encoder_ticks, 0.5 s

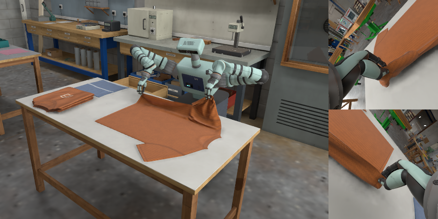R joints 137 82 -101 128 -130 80 -122, 547 -181 874, 0 0 -100, 100 -1 0, 0, tips 14 40 101, 17 49 105, 4 46 104. L joints 121 109 -69 130 119 -95 85, 494 311 957, 0 0 -100, -100 -9 0, 0, tips 15 -39 102, 18 -49 106, 3 -40 103. Torso joints 71. Base. Camera 1951 1064 1575, -73 -55 -40, -61 79 3
3608,2979,893,3508,575,2959,663,0,14,40,101,17,49,105,4,46,104,3427,3294,1258,3522,3399,966,3013,0,15,-39,102,18,-49,106,3,-40,103,71,0,0,2048

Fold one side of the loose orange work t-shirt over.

3603,2966,897,3467,610,2952,630,0,17,65,85,17,25,93,4,37,99,3411,3253,1256,3458,3385,989,2953,0,18,-68,83,16,-21,91,4,-34,99,71,0,0,2048
